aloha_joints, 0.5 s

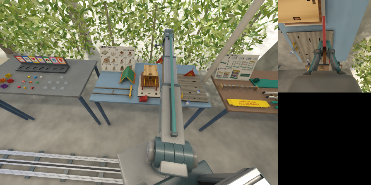R joints 28 95 214 214 0 -95 -94, 831 -414 270, 0 0 -100, 91 -41 0, 7. Torso joints 707. Base. Camera 25 144 909, 58 -21 -79, -34 -94 0
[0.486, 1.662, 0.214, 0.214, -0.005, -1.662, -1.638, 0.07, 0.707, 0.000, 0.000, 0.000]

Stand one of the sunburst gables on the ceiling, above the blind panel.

[0.351, 1.684, 0.201, 0.201, -0.001, -1.686, -1.503, 0.00, 0.707, 0.000, 0.000, 0.000]
